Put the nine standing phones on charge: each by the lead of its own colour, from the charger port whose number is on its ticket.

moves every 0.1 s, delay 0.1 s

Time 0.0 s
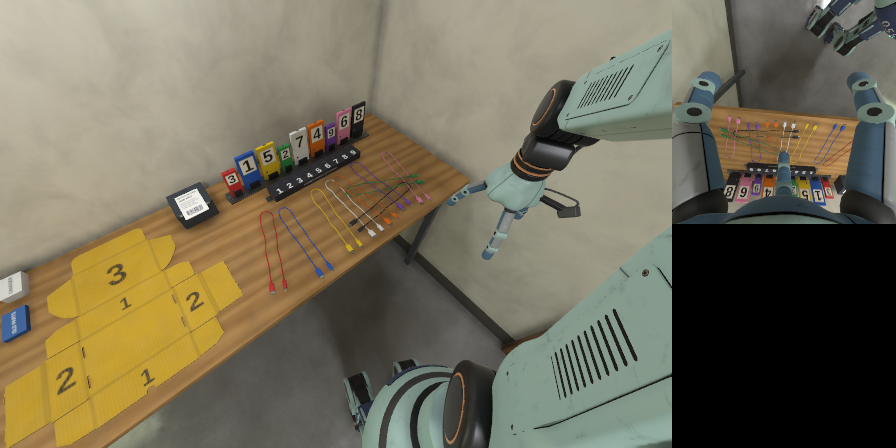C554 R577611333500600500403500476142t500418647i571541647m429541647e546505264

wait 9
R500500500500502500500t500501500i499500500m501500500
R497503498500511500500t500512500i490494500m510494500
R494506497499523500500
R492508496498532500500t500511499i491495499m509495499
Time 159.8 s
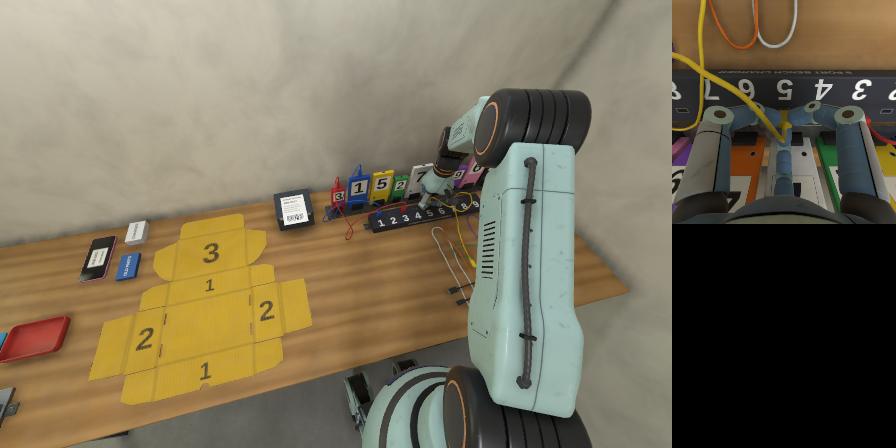C554 R575667393501600500404501528008t500488632i511507632m490506632e560551327

R500503500t500515489i479488481m521488480
Rt500517487i477487478m523487477
R500504500t500519485i475486474m525486474
R500506500
R500507500
R500510500
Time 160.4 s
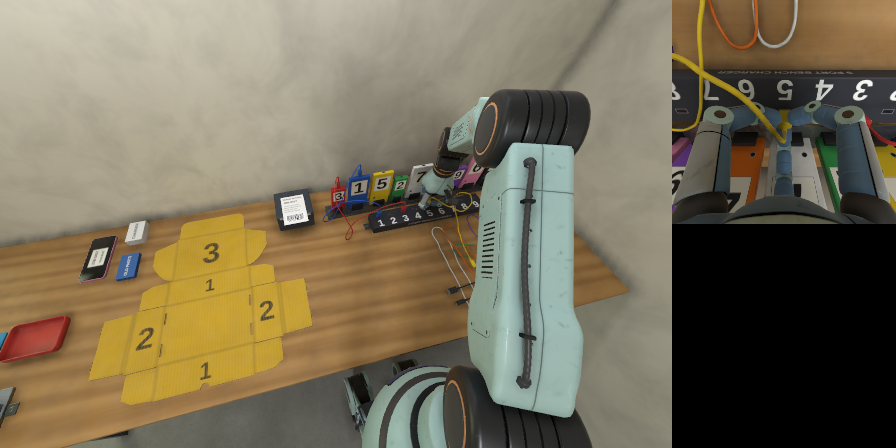C554 R575667393501600500404501528008t500488631i512507632m490506632e560552328

R500514500
R500516500
R500517499
R500514499
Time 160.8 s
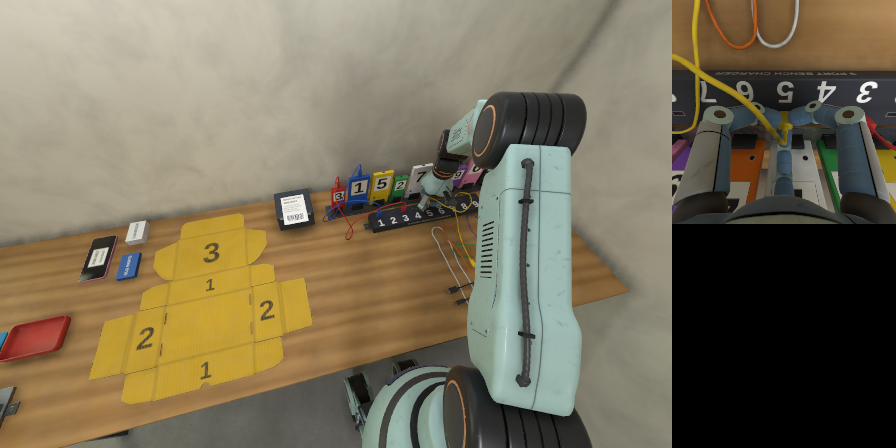C554 R576670394501600501404500528008t500488631i512507632m490506631e560553329

R499509499t500515490i479488482m519488482
R499507499t500505497i492495495m508495495
Rt500499500i500501500m499500500
R500506499t500496500i502502500m498501500
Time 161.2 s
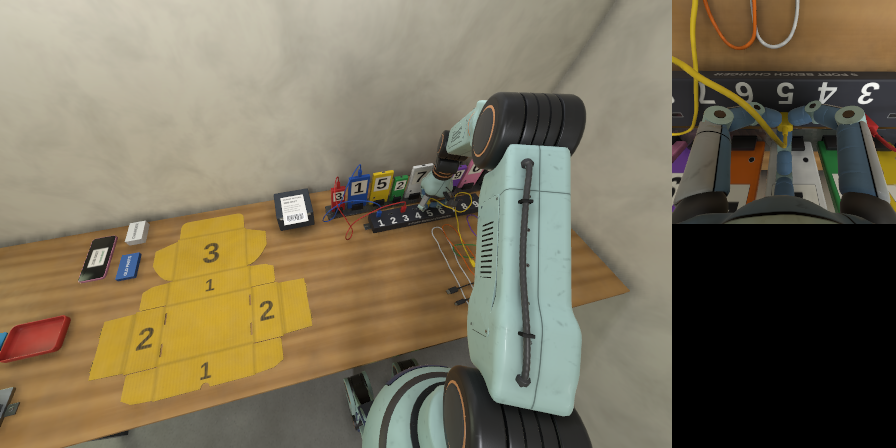C554 R575670393501600500404500528009t500488630i512507632m489506631e560553328

R500504500t500495500i505503500m496503500
R500500500t500491502i507504501m492505501
R500497499t500494502
Ri503501501m495502501
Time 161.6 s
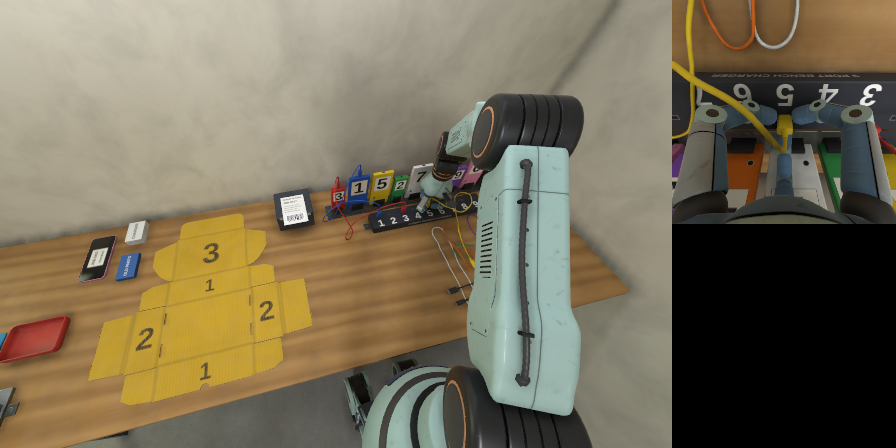C554 R575670393501600500404501528025t500479632i518511633m482511632e560553328

Rm499500500
hold
hold
R500487500
R501474500
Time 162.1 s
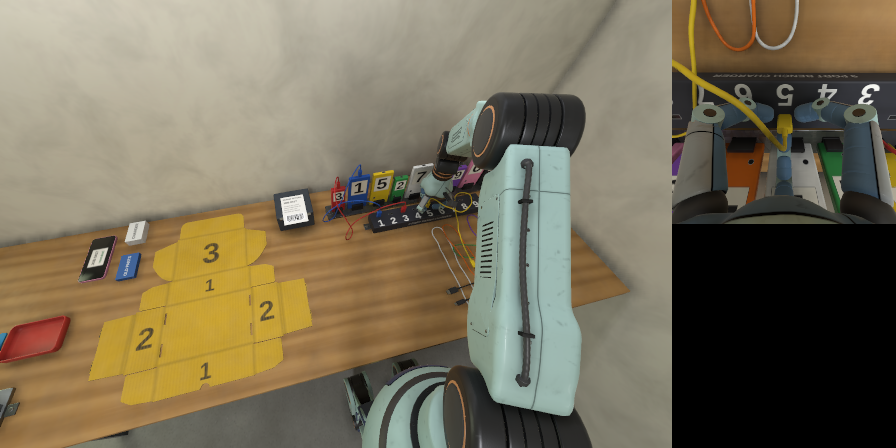C554 R575668393501600500404501528026t500479633i519511633m482511632e560552327

R506468496
R513469490
R525473480
R536478472499503501500
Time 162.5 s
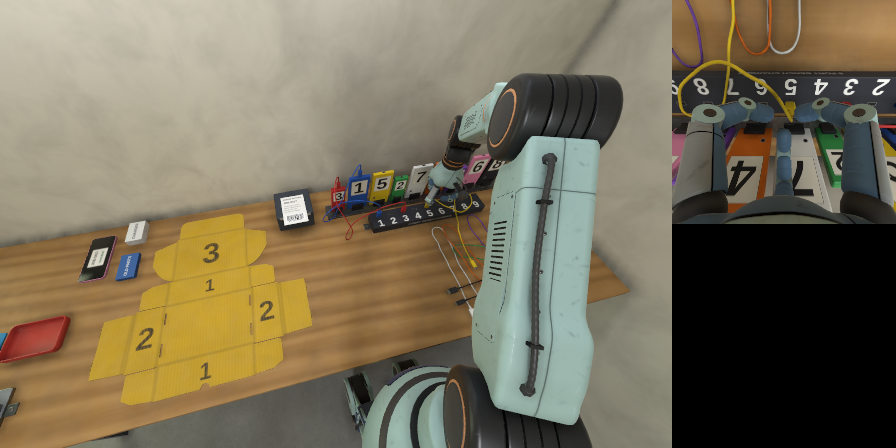C554 R584654386500600500404500529026t500479633i519511633m482510632e562542321

R536483470499513500500
R531485473499524499500t500501500i499500500
R525488475498534498500t500505498i493496496m506497497
R520490478497541498500t500501500i499499499m501500500
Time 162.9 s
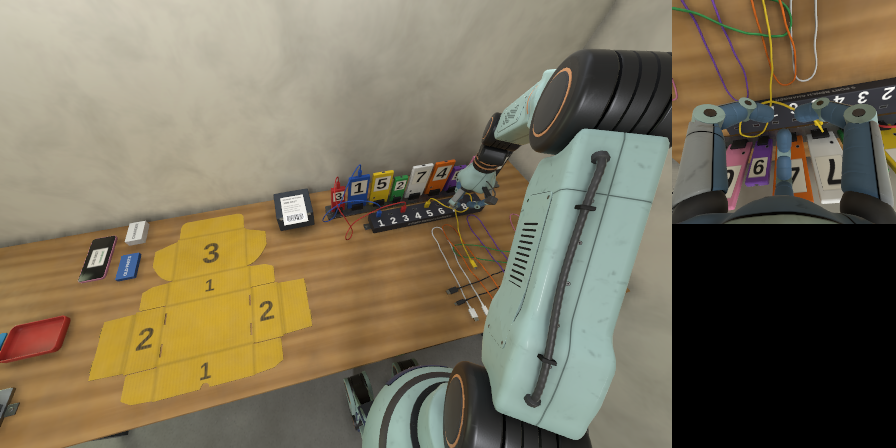C554 R596648375501600498423502564020t500482632i516509631m484509631e567535313

R516492481497544498500t500506497i492495495m508495495
R514494482497545498500t500499501i500500501m500500501
R512494483498545497500t500504498i494497497m506496497
R511494484498545496500t500498502i504502503m497502503
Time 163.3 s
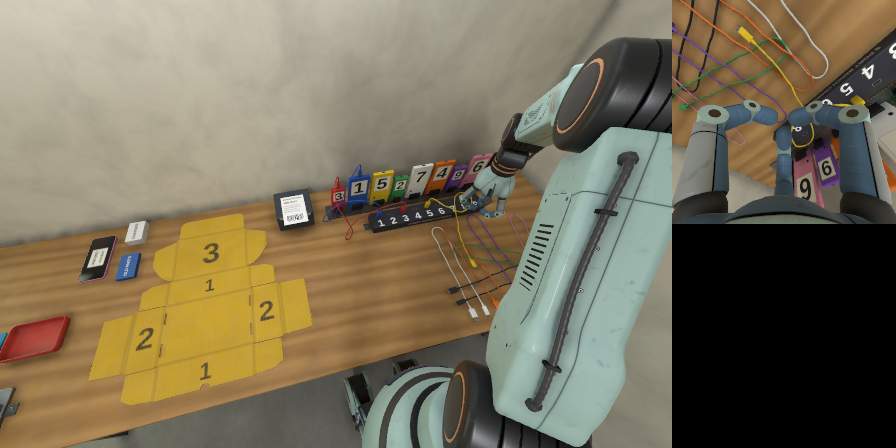C554 R602645367502600494480506598013t500484631i512507630m488507630e569531310

R510495485498545496500m497502502
R511494485498545496500
R511494484498545495500
R511494484498545495500
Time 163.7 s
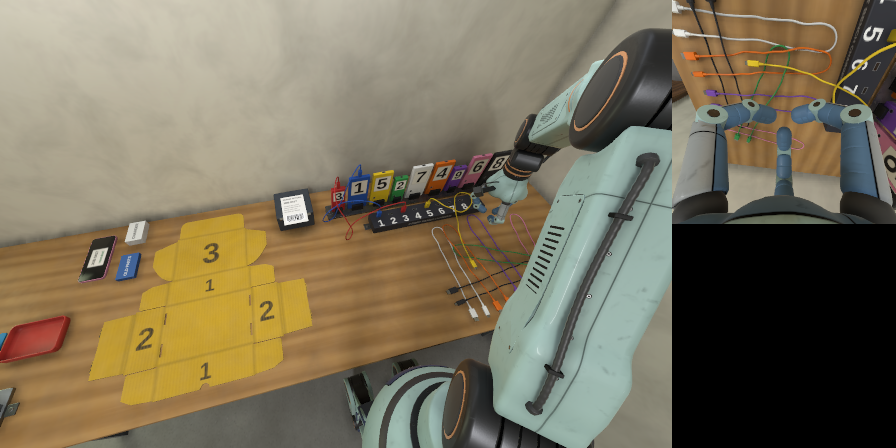C554 R607642360503599490546507588020t500482633i516509632m484509632e570529307

R511495484499545495500
R511494484499545494500
R511494484499546493500
R511495484499545493500
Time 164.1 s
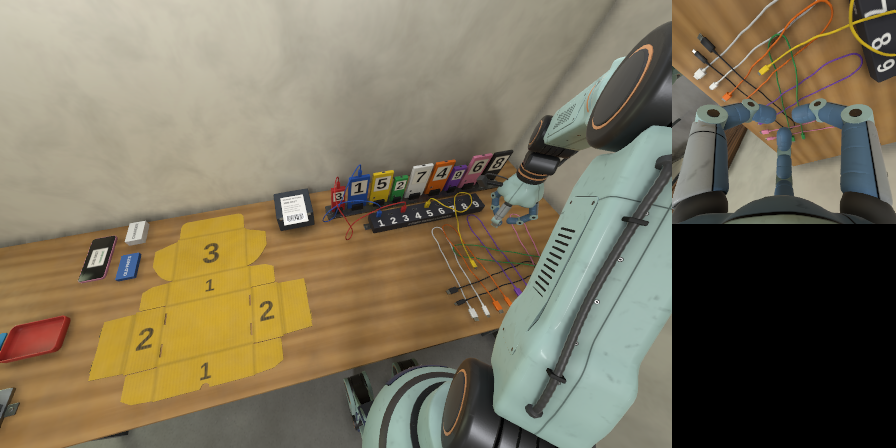C554 R612640353504599487592502539020t500482633i516509632m484509632e571527304

R510495485499545493500
R510494486499543493500
R509495488499535494500
R506497491499526496500
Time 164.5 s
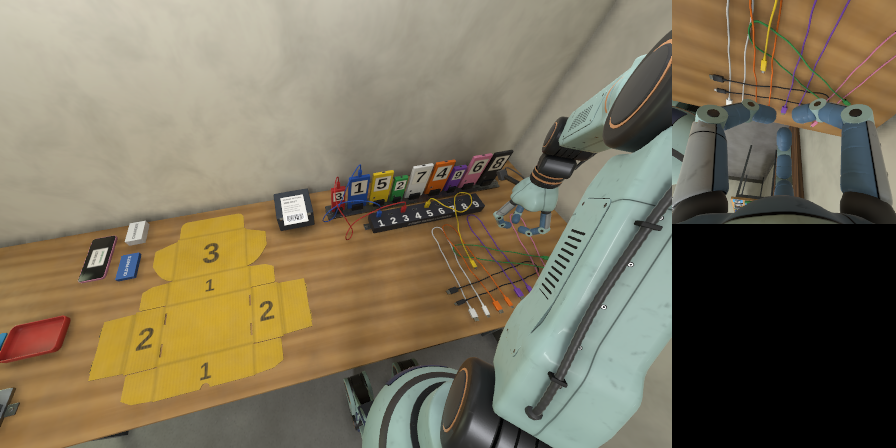C554 R615638347504599484599494487020t500482633i516509632m484509632e572525301

R503499495500514498500
hold
hold
hold
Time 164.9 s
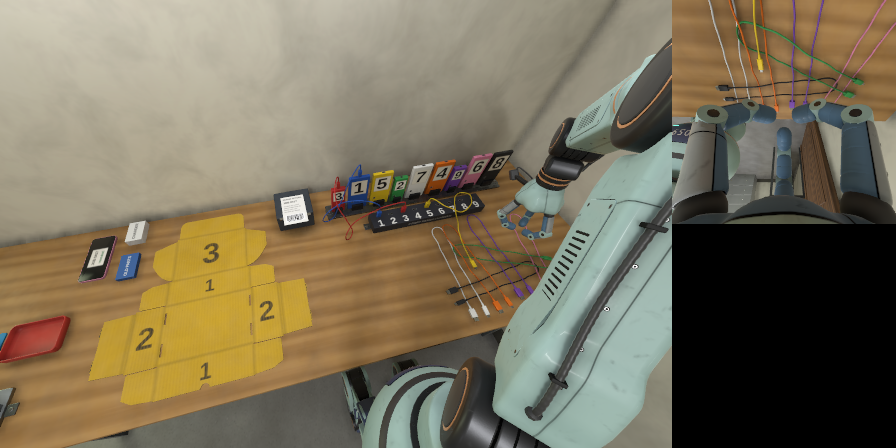C554 R616638346504599483596492475020t500482633i516509632m484509632e573525300

R500500500 B500503500
B500509500
B499517500
B499524500
B499526500
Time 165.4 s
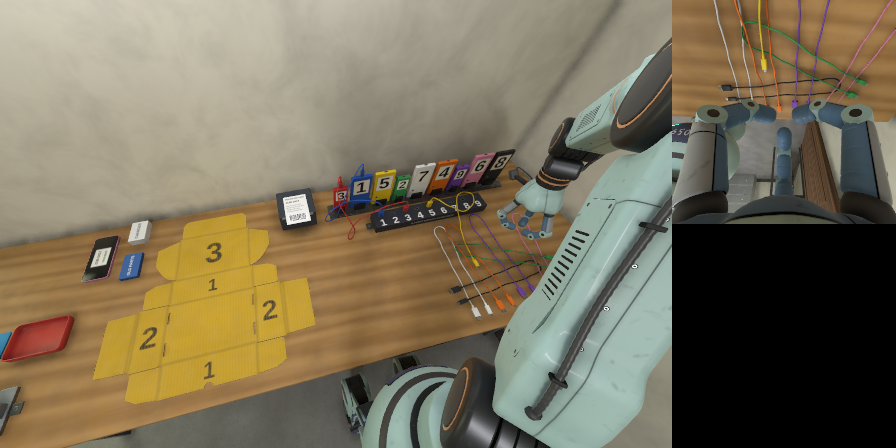C554 R616638346504599483596492475020t500482633i516509632m484509632e572525300

B499523500
B499516500
hold
hold
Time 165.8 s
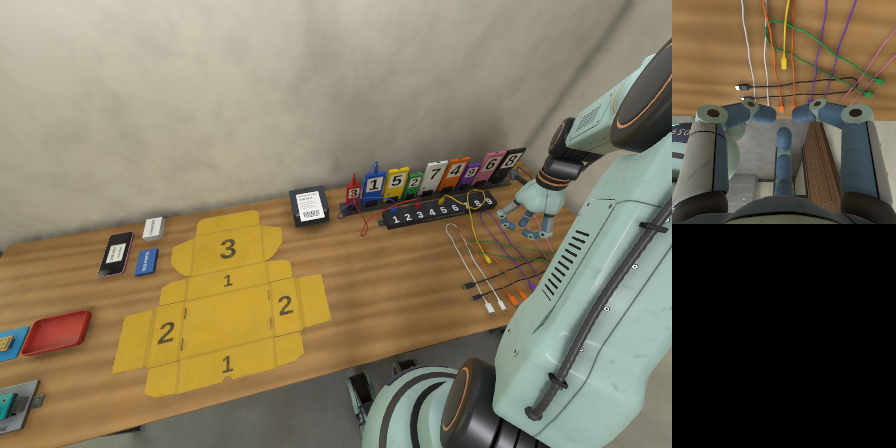C554 R616637346504599484596492475020t500482633i516509632m484509632e573525301

hold
hold
hold
hold
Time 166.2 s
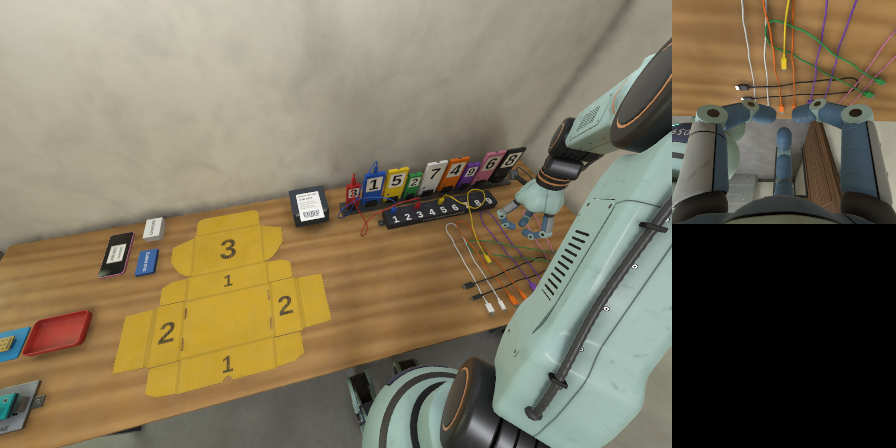C554 R616638346504599483596492475020t500482633i516509632m484509632e573525300

hold
R500513500500501500500
R500528500500502500500
R500538500499502500500
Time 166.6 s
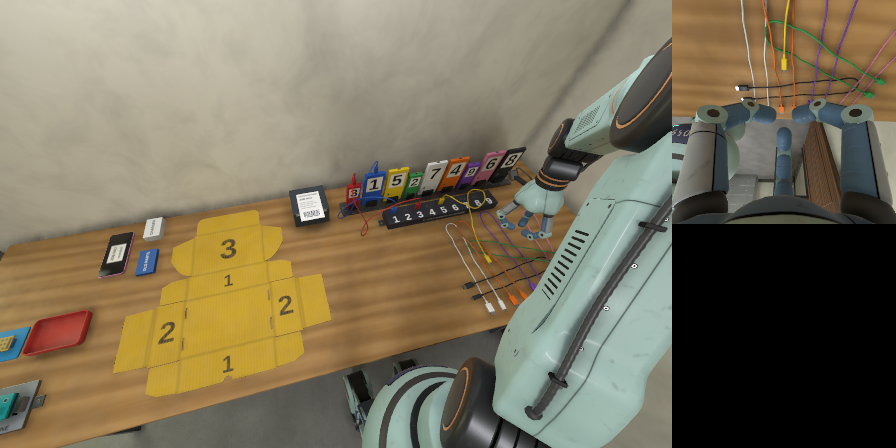C554 R616643346504599483596492474020t500482633i516509632m484509632e574527303

R500542500500502500500
R499545500500503500500
R499543500500503500500
R499537501501502500500
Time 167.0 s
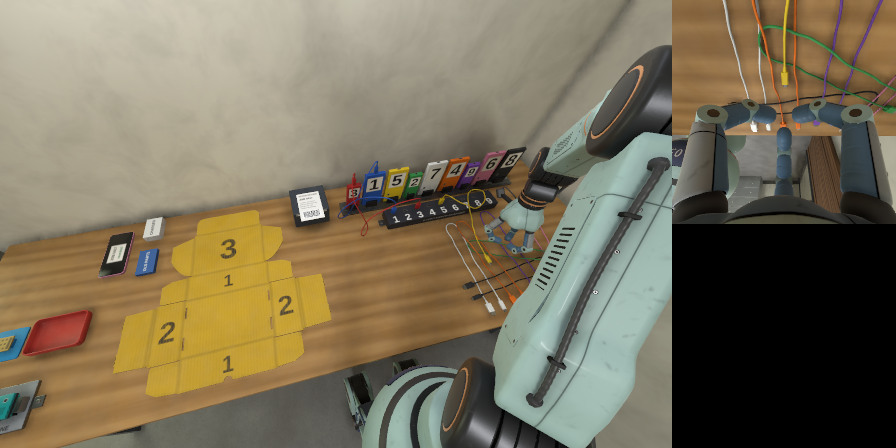C554 R616660346503598482595492470020t500482633i516509632m484509632e579537311

R499529500501502499500
R500516500
R500505500
R500500500
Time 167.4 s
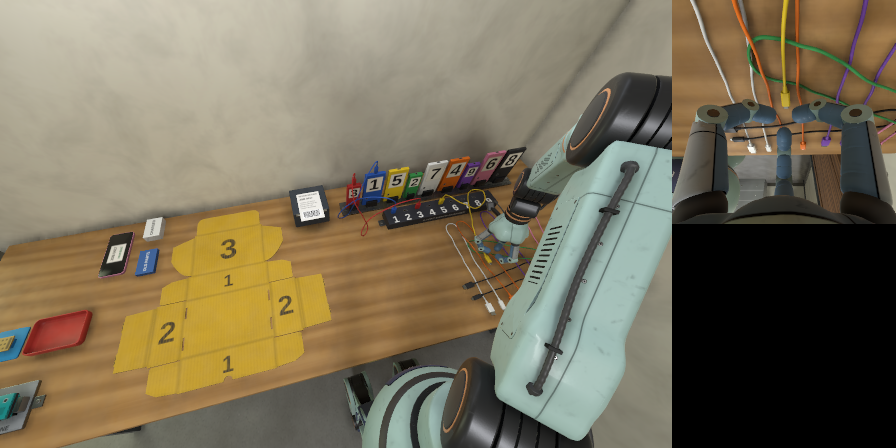C554 R616670346503598483594491468020t500482633i516509632m484509632e581542314

hold
R500501500t500501500i499500500
R501509501500497500500t500503498i497499498m503498498
R501518501500495500500t500501500i499500500m499500500
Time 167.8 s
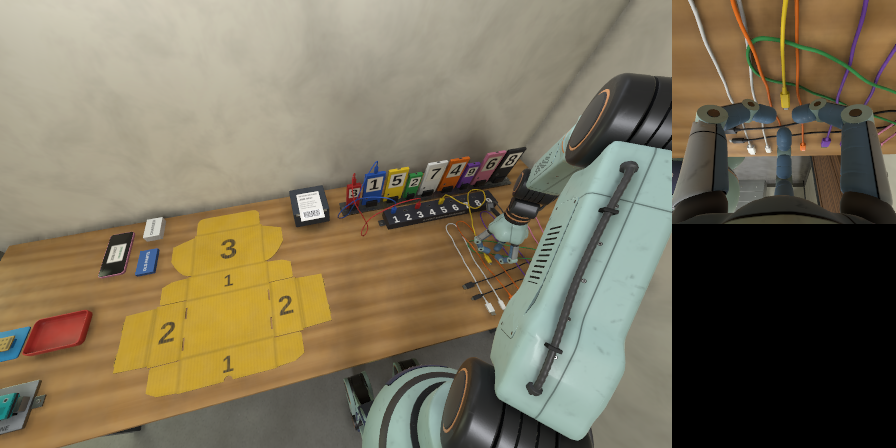C554 R616673347504598483595491471018t500484632i515509632m485509631e582543315

R500519500500495500500t500502499i497499499m502498499
R500516500500496500500t500503499i496497498m504498498
R500513500
R500511500t500502501i498499501m502499501
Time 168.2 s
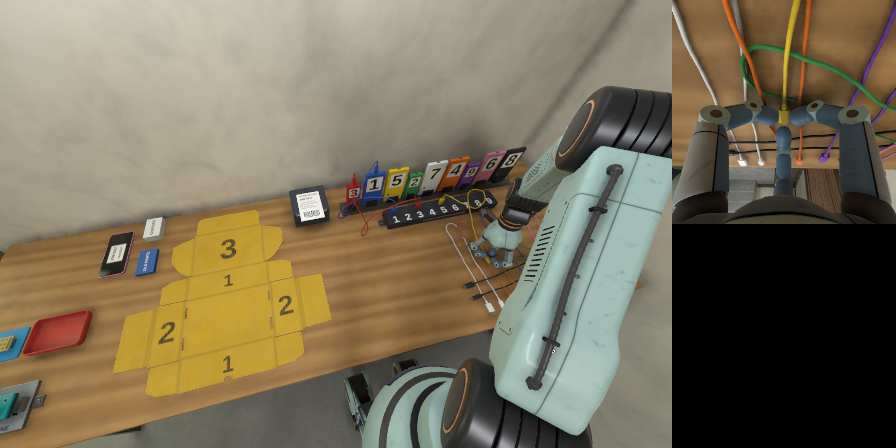C554 R616679347504598483596491475012t500486631i512507630m488507630e583547317

R500506499t500500501i500500501m500500501
R501506498t500501501i498498500m501499500
R501506497
R501505496
